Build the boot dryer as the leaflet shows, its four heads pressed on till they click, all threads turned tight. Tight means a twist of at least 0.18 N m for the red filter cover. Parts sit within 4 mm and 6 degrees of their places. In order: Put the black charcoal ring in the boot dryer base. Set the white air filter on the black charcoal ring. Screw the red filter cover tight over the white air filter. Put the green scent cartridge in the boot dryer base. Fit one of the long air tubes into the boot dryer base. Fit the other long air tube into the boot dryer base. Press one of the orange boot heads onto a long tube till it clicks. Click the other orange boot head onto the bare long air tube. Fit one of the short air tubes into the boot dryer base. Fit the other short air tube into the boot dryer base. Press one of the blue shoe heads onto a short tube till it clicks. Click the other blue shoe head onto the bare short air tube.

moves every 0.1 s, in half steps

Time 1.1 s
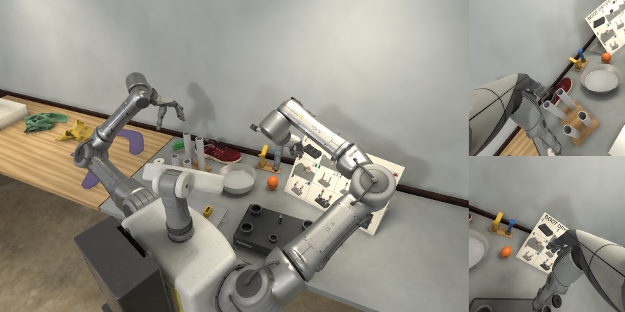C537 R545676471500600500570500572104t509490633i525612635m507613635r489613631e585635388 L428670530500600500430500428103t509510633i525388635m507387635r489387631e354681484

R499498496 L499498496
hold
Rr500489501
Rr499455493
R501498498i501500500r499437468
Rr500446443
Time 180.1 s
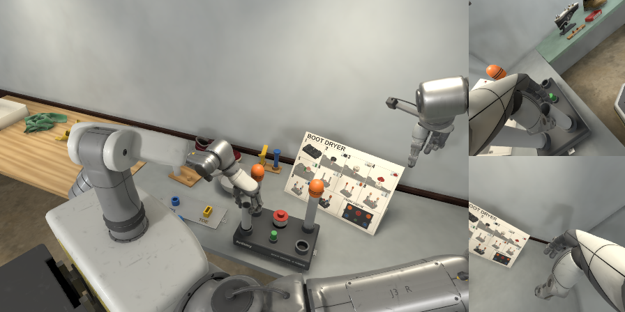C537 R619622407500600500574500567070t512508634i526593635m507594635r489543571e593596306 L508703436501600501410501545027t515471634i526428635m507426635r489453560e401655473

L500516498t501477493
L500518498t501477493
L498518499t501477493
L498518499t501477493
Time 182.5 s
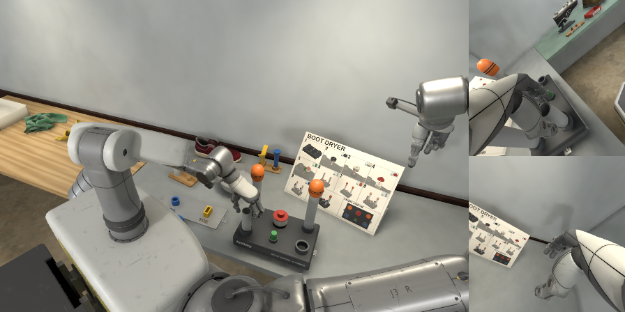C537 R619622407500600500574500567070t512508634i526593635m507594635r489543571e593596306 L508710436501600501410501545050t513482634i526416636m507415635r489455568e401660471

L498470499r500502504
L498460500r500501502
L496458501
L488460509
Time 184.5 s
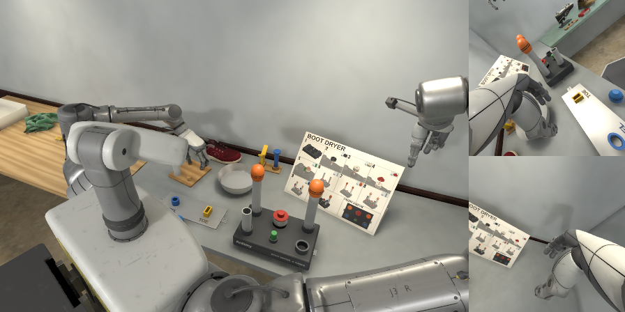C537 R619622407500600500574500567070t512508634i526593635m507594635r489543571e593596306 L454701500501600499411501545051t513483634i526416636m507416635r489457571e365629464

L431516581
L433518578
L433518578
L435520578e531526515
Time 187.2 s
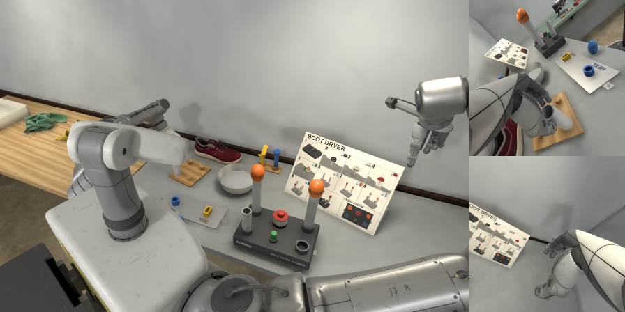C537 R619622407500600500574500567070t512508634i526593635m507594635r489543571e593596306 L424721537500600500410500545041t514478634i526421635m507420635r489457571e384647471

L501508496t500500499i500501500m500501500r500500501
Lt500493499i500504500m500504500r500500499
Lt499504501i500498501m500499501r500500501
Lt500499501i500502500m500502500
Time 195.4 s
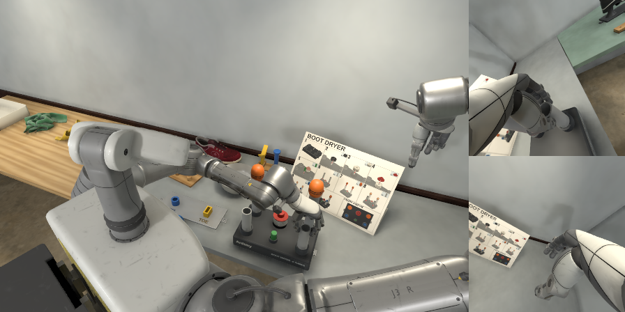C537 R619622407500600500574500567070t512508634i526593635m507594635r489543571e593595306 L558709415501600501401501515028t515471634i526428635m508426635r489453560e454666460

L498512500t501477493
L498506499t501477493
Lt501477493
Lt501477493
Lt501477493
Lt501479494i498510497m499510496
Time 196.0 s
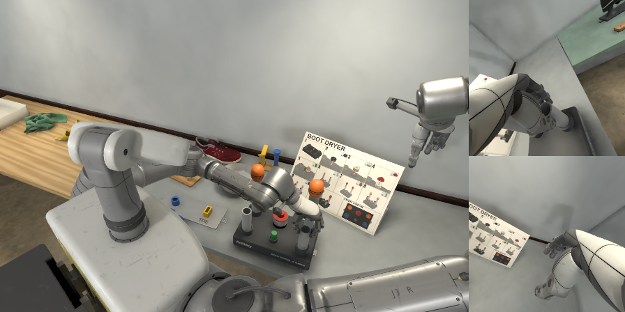C537 R619622407500600500574500567070t512508634i526593635m507594635r489543571e593595306 L558710415501600501401501515028t515471634i526428635m508426635r489453560e454667460

Lt500491498i499504499m500505499
Lt500501500i500499500m501500500
L496498501m500499500
Li500499500
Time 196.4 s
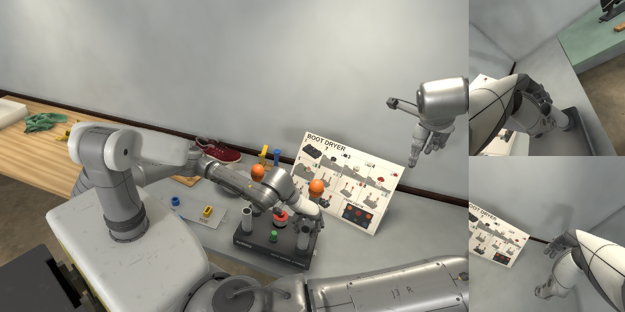C537 R619622407500600500574500567070t512508634i526593635m507594635r489543571e593595306 L558710415501600501401501515031t515473634i526426636m508425636r489453560e454667460

Lt500500499i500499500m500499500
L498498499t500501500i500498500m500498500
Lt499506500i500494500m500494500r500501502
Lt499509500i500492500m500492500r500502505
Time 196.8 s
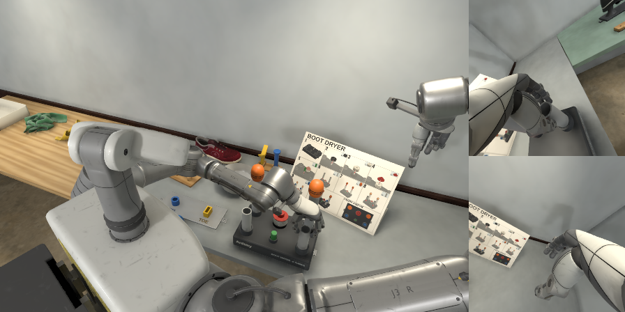C537 R619622407500600500574500567070t512508634i526593635m507594635r489543571e593595306 L558710415501600501401501515036t514475634i526424636m508422636r489454561e454667460

Li500492500m499493500r500503507
Lr500502507
Lr500501505
L498484500r500500504
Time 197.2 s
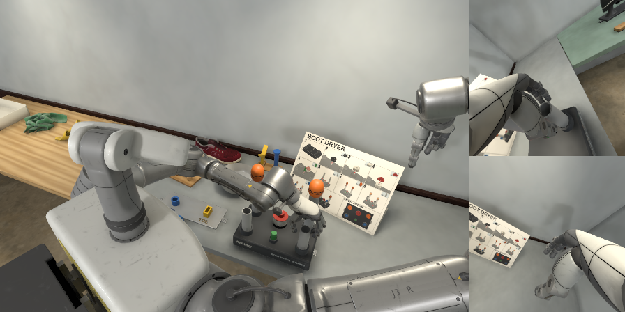C537 R619622407500600500574500567070t512508634i526593635m507594635r489543571e593595306 L558710415501600501401501515050t513482634i526416636m507415636r489457569e454667460

L498466500500502500500m500501500
L494456501500504500500t500501500i500499500m500499500
L491456504500506500500
L478458512500508500500t500501500
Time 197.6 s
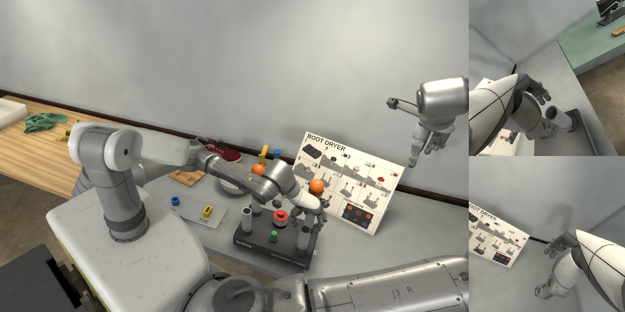C537 R619622407500600500574500567070t512508634i526593635m507594635r489543571e593595306 L558702416501600501401501517052t513483634i526415636m507415636r489456571e455662462

L462456522500512500500
L440458533500514500500
L422462542500516500500
L409470549498518500500e411456541
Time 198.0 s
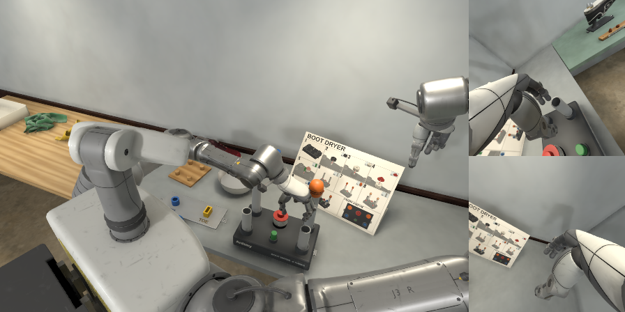C537 R619622407500600500574500567070t512508634i526593635m507594635r489543571e593595306 L546694422501600501404501527052t513484634i526415636m507415636r489456571e443655470

L403482549499518502500
L399492550499518502500
L399502548499518502500
L398510544499516502500
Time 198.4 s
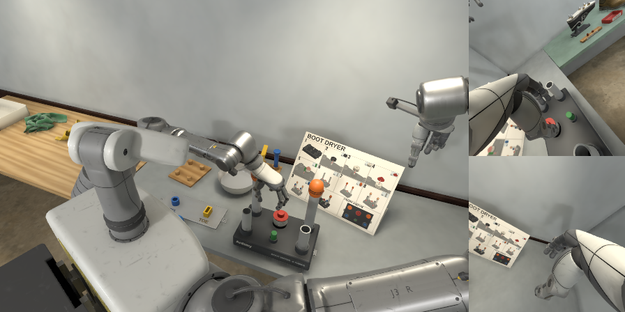C537 R619622407500600500574500567070t512508634i526593635m507594635r489543571e593596306 L525692433501600500408501540052t513484634i526415636m507415636r489456571e420647476

L399514542499516502500
L399520542500516502500
L397524540500514502500
L396526536499514502500
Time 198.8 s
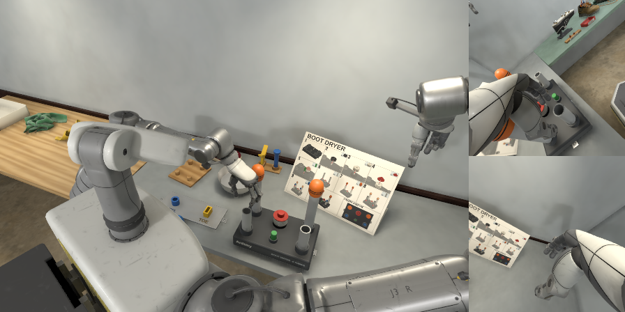C537 R619622407500600500574500567070t512508634i526593635m507594635r489543571e593596306 L503696442501600501414501550052t513484634i526415636m507415636r489456571e396641475

L397530534499514502500
L399532531500512500500
L398534527500512500500
L397536524500512502500
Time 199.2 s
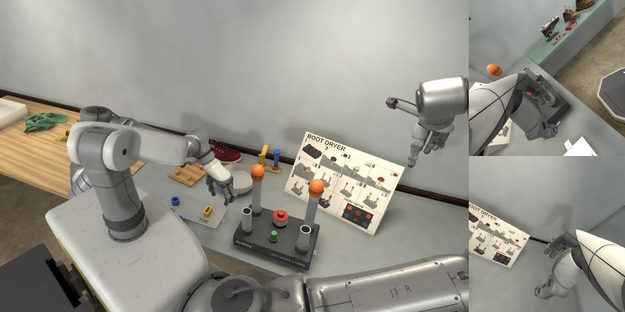C537 R619622407500600500574500567070t512508634i526593635m507594635r489543571e593596306 L481703449502600500419501559052t513484634i526415636m507414636r489456571e376633470

L397538517499510502500e437460472
L400542512499510502500
L403546509500510502500
L407552509500508502500
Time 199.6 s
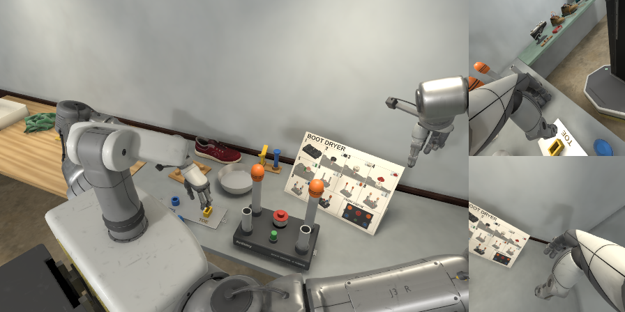C537 R619622407500600500574500567070t512508634i526593635m507594635r489543571e593596306 L459712452501600500424501565052t513484634i526415636m507414636r489456571e363625462

L413558507500508502500
L425558506500508502500
L440554509500506502500
L457544509500504502500
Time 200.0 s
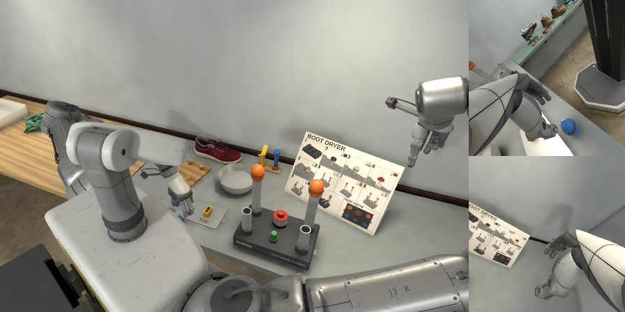C537 R619622407500600500574500567070t512508634i526593635m507594635r489543571e593596306 L443725454501600500427501569052t513484634i526415636m507414636r489456571e357624458

L470534505500504502500
L482518502
hold
L500498498
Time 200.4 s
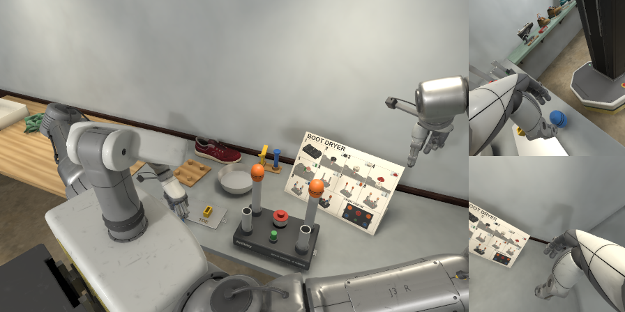C537 R619622407500600500574500567070t512508634i526593635m507594635r489543571e593596306 L439730456500600500428500570052t513484634i526415636m507414636r489456571e356626458

hold
hold
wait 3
L501498496
L503498495
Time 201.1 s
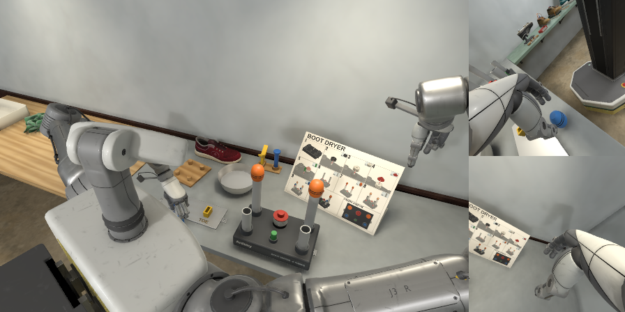C537 R619622407500600500574500567070t512508634i526593635m507594635r489543571e593596306 L439730455500600500428500570052t513484634i526415636m507414636r489456571e356626458

hold
L500498498
hold
L500502498
L500514500
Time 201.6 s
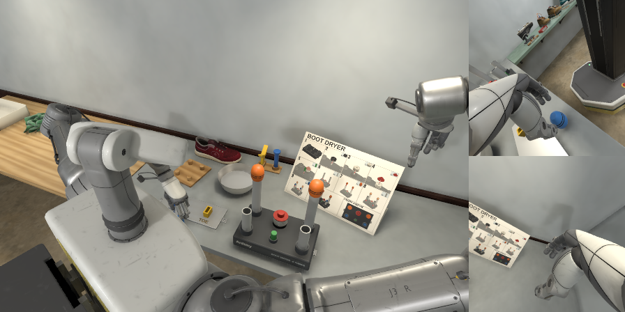C537 R619622407500600500574500567070t512508634i526593635m507594635r489543571e593596306 L439730455500600500428500570052t513484634i526415636m507414636r489456571e356626458

L500528502
L500536502
L500540500t500497500i500503500m500503500
L500536498t500498500i499501500m500501500
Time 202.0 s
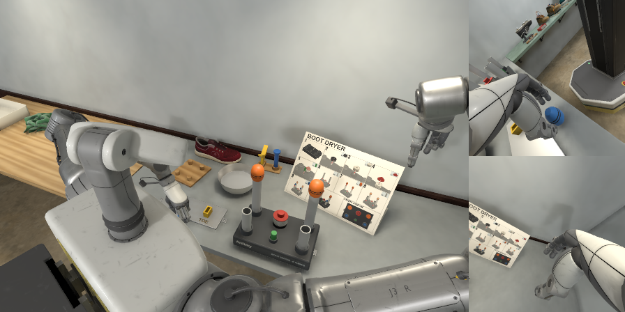C537 R619622407500600500574500567070t512508634i526593635m507594635r489543571e593596306 L439738456500600500428500570052t513483634i526415636m507415636r489456571e358632459

L499530496t501487498i499507499m500507498r500500499
L500522498t500499500i500502500m500502500r500501500
L500514498t500497500i500502500m500503500r500501500
L500506498t501485497i499509499m500508498r500500498
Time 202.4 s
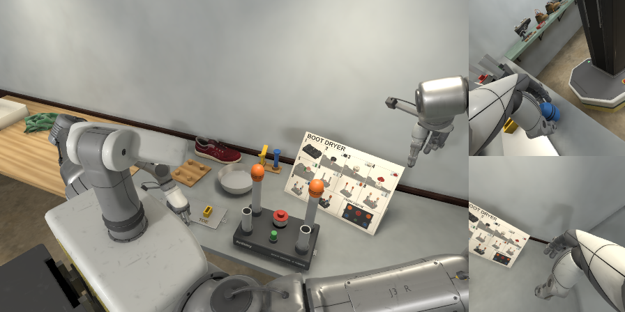C537 R619622407500600500574500567070t512508634i526593635m507594635r489543571e593596306 L439743456500600500428500570042t514478634i526419635m507419635r489457571e359637460

Lt500501500i500501500m500501500r500499500
Lt499504501
Lt500496500i500503500m500503500r500500501
Lt502476494i499513498m500512497r500500498
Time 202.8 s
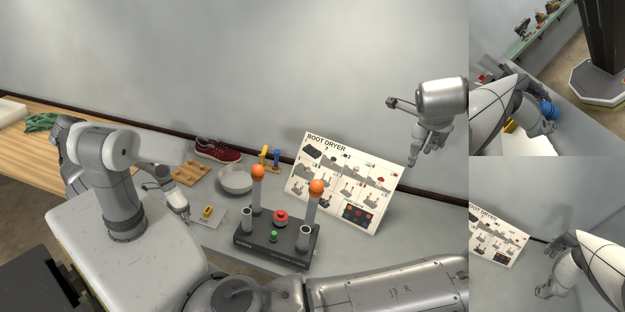C537 R619622407500600500574500567070t512508634i526593635m507594635r489543571e593596306 L439743456500600500428500570038t514476634i525422635m507422635r489456571e359637460

Lt500501500i501500500m500500501r500501500
Lt500498500i500502500m500501500r500500501
Lt501482495i499510497m500509497r500500499
Lt504465487i498518495m499517493r500500497
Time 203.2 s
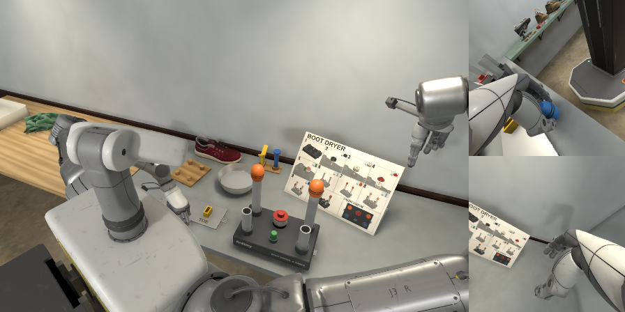C537 R619622407500600500574500567070t512508634i526593635m507594635r489543571e593596306 L439743456500600500428500570030t515471633i526425635m507425635r489457571e359637460

Lt504462484i498520494m499519493r500500497
Lt504462484i497520494m499519493r500500497
Lt504463485r500500497
Lt504463484r500500497
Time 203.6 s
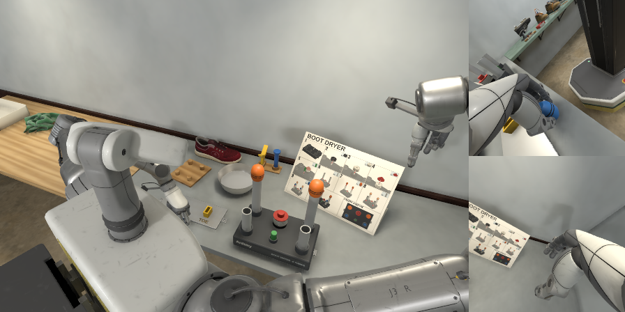C537 R619622407500600500574500567070t512508634i526593635m507594635r489543571e593596306 L439743456500600500428500570027t515469633i526426635m506426635r489457566e359637460

Lt504463484r500499497
L500492498t504463484r500499497
L501476498t504463484r500499497
L505458497t504463484
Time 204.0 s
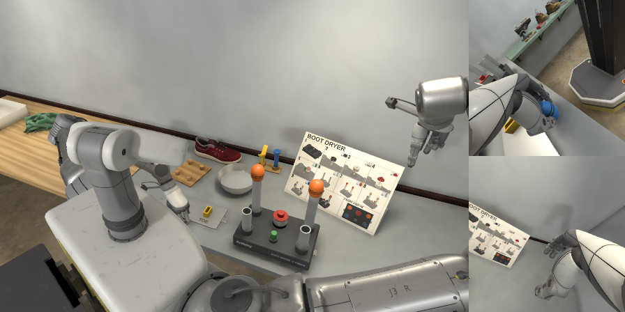C537 R619622407500600500574500567070t512508634i526593635m507594635r489543571e593596306 L440741456500600500428500570027t515469633i525426635m506425635r489456563e358635459

L519442493t503463484r500499498e505468505
L536432489t503463484m500519492
L552426487t503463484r500498499
L564426484t503463484
